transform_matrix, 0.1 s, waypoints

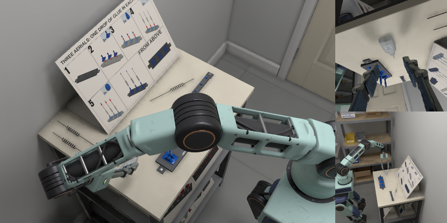R 501 227 79, -5 -69 -72, 100 -7 0, 56. Base. Camera 111 557 1084, 32 -45 -83, -82 -57 0
matrix: 0.047 0.998 -0.046 0.501 0.723 -0.066 -0.687 0.227 -0.689 -0.001 -0.725 0.079; gripper: 0.056
base: 0.000 0.000 0.000

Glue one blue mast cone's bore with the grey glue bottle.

matrix: 0.002 1.000 -0.011 0.505 0.701 -0.009 -0.713 0.233 -0.714 -0.006 -0.701 0.063
